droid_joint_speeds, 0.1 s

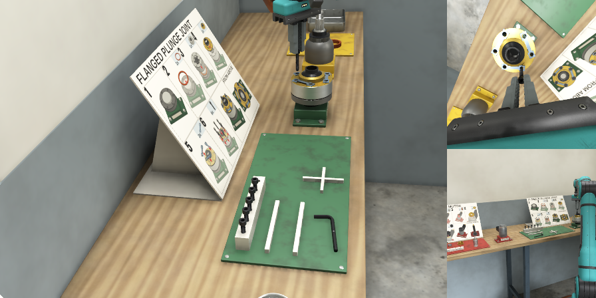R joints 42 19 75 0 86 6, 644 -532 972, 0 0 -100, 75 67 0, 10. Camera 654 687 1427, 13 -85 -51, -99 -11 -8

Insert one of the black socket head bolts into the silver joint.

[0.00, 0.00, 0.12, 0.00, -0.13, 0.00, 1.00]
